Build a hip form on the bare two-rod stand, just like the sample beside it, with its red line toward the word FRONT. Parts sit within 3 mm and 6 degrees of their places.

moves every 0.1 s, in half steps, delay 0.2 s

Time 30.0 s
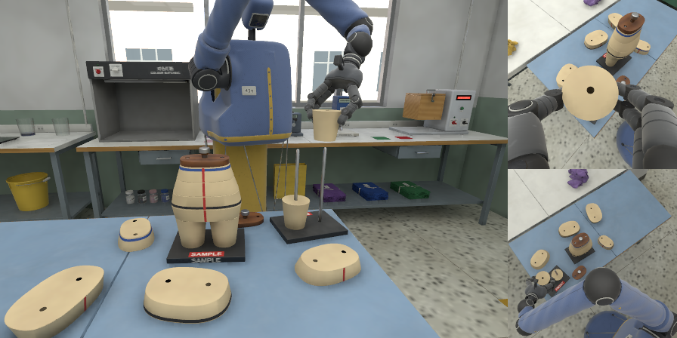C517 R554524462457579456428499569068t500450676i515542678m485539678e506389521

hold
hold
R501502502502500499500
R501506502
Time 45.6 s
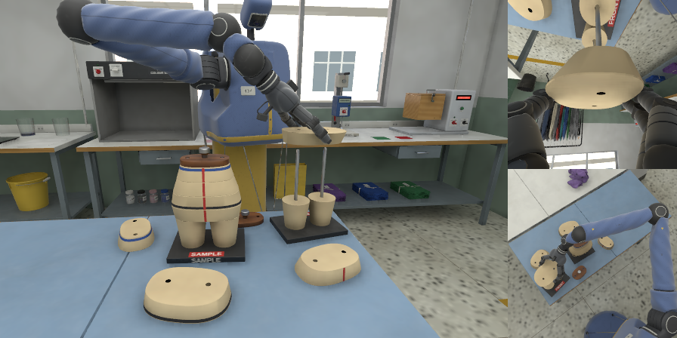C517 R542534453568570523471496596112t500431677i515564678m485567678e381459475

hold
hold
R501502502502500499500
R500506500503498497500
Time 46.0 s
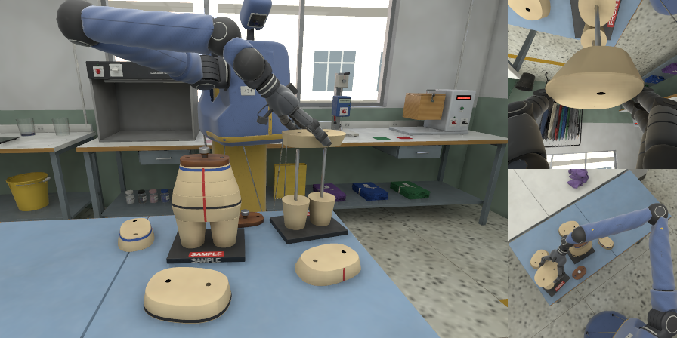C517 R542536454568569524470496595112t500431677i515564678m485567678e381459475

R500508500
R501506502
R503506503
R500506503
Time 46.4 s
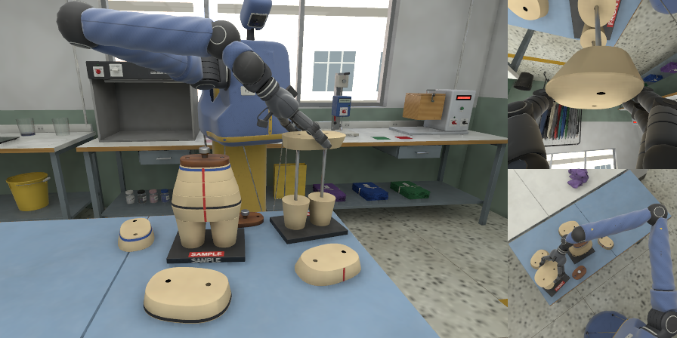C517 R542537454568568526469495595112t500431677i515564678m485567678e381461475

R500506503
R501506502
R503504503
hold
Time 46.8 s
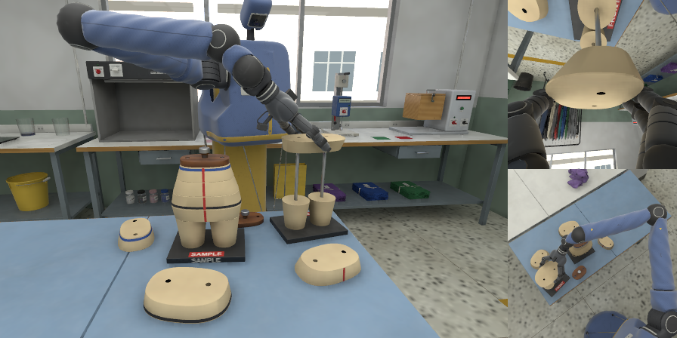C517 R542539454568568526469495595112t500431677i515564678m485567678e381462474

hold
hold
R500516503
R501538502
